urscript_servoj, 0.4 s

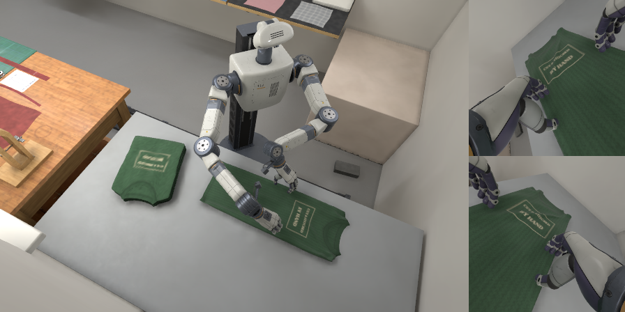R joints 75 34 -63 52 95 -69 -38, 710 -243 52, -7 5 -100, 64 77 0, 58, tips 15 10 124, 21 83 125, 4 83 125, -12 84 121, -28 86 109. L joints 84 -5 -89 77 48 -102 115, 576 -100 52, 5 -7 -100, -81 -59 0, 58, tips 15 -10 124, 21 -83 125, 4 -83 126, -13 -84 122, -28 -86 109. Torso joints 583. Base. Camera 1061 -596 1299, -49 23 -84, 37 93 4
servoj([1.3113, 0.5977, -1.1055, 0.9105, 1.6594, -1.2087, -0.6623]) # right
rq_move(102) # right
set_thumb([0.015, 0.010, 0.124]) # right
set_index([0.021, 0.083, 0.125]) # right
set_middle([0.004, 0.083, 0.125]) # right
set_ring([-0.012, 0.084, 0.121]) # right
set_little([-0.028, 0.086, 0.109]) # right
servoj([1.4659, -0.0815, -1.5578, 1.3396, 0.8452, -1.7855, 2.0126]) # left
rq_move(101) # left
set_thumb([0.015, -0.010, 0.124]) # left
set_index([0.021, -0.083, 0.125]) # left
set_middle([0.004, -0.083, 0.126]) # left
set_ring([-0.013, -0.084, 0.122]) # left
set_little([-0.028, -0.086, 0.109]) # left
set_torso([0.583])
set_base([0.000, 0.000, 0.0000])

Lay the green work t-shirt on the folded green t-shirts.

servoj([1.3012, 0.5945, -1.1042, 0.9043, 1.6574, -1.2003, -0.6701]) # right
set_ring([-0.012, 0.083, 0.121]) # right
servoj([1.4554, -0.0814, -1.5634, 1.3378, 0.8371, -1.7785, 2.0155]) # left
set_index([0.021, -0.084, 0.125]) # left
set_ring([-0.013, -0.083, 0.121]) # left
set_base([0.000, 0.000, -0.0001])
